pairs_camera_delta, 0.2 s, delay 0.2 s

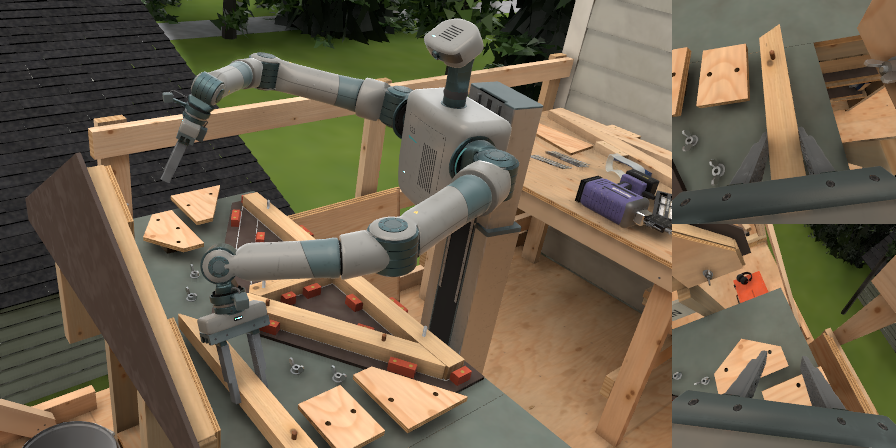R -458 -140 1818, -48 83 29, -13 -39 91, 62. L -170 327 1305, 19 97 12, -80 23 -55, 50. Base. Camera 977, 9 -87 -49

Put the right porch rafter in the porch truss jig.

R: position x=+1 y=-1 z=+0 rotation rx=-0.1 ry=+0.0 rz=+0.0 | L: position x=-1 y=-92 z=+15 rotation rx=-0.3 ry=+2.7 rz=+1.7 grip=-10 | base forward=+0 left=+0 turn_left=+0.0
